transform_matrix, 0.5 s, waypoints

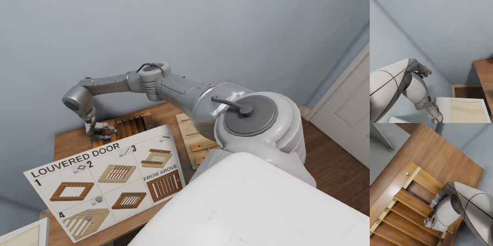R 663 -232 48, -36 -53 -77, 44 63 -64, 17, tips 15 27 134, 16 72 135, 7 49 67, -11 47 60. L 583 306 578, 0 0 -100, -100 0 0, 104, tips 9 10 133, 25 -112 135, 6 -113 135, -11 -113 131. Base. Head -54 50. Camera 103 -61 690, 38 -52 -77, -81 -59 0
right matrix: -0.826 0.435 -0.359 0.663 0.564 0.630 -0.533 -0.232 -0.006 -0.643 -0.766 0.048; gripper: 0.017; thumb: 0.015 0.027 0.134; index: 0.016 0.072 0.135; middle: 0.007 0.049 0.067; ring: -0.011 0.047 0.060
left matrix: 0.000 -1.000 -0.002 0.583 -1.000 0.000 -0.001 0.306 0.001 0.002 -1.000 0.578; gripper: 0.104; thumb: 0.009 0.010 0.133; index: 0.025 -0.112 0.135; middle: 0.006 -0.113 0.135; ring: -0.011 -0.113 0.131
base: 0.000 0.000 0.000
head: -0.941 0.870

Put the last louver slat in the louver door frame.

right matrix: -0.801 0.489 -0.345 0.663 0.596 0.609 -0.522 -0.230 -0.045 -0.624 -0.780 0.044; gripper: 0.002; thumb: 0.014 0.039 0.131; index: 0.018 0.062 0.133; middle: 0.007 0.048 0.068
left matrix: 0.000 -1.000 -0.001 0.583 -1.000 0.000 0.000 0.306 0.000 0.001 -1.000 0.578
head: -0.939 0.869
